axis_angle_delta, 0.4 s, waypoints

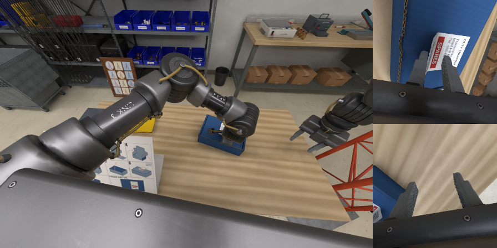R 442 -415 201, 0 0 -100, -65 -76 0, 59. L 499 -134 105, 50 -9 -86, 85 -15 50, 24. Base. Head 10 54. Camera 123 12 661, 59 10 -80, 17 -98 0

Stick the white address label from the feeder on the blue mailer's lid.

right position: 0.0 0.0 0.0
left position: -1.7 0.4 1.4; rotation: -0.22 0.91 0.34 0.1; gripper: 0.0
base: 0.0 0.0 0.0
